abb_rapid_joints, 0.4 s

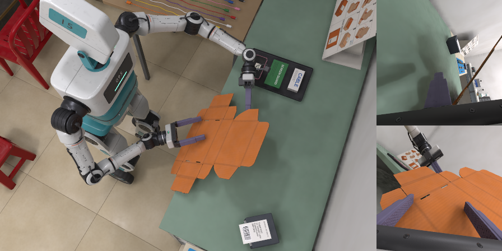R joints 14 24 -67 94 -103 -32 97, 471 56 872, 79 59 13, 47 -73 49, 128. L joints 60 43 -65 55 141 -57 -7, 650 187 943, 36 -86 -35, -2 -38 92, 0. Torso joints 374. Base. Camera 738 -504 2422, -19 33 -93, 91 42 -4
T_ROB_R: MoveAbsJ [13.9,24.1,-67.3,94.2,-103.3,-32.2,97.3], vmax, fine, tool0;
T_ROB_R: g_MoveTo 128.0;
T_ROB_L: MoveAbsJ [60.4,42.6,-64.9,54.7,141.5,-57.5,-7.1], vmax, fine, tool0;
T_ROB_L: g_MoveTo 0.0;
Set_torso [373.9];
Set_base [0.0,0.0,0.0];

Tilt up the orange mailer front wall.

T_ROB_R: MoveAbsJ [14.0,23.7,-67.3,93.5,-103.8,-32.9,97.1], vmax, fine, tool0;
T_ROB_L: MoveAbsJ [64.2,29.5,-64.4,39.6,141.5,-69.0,-6.5], vmax, fine, tool0;
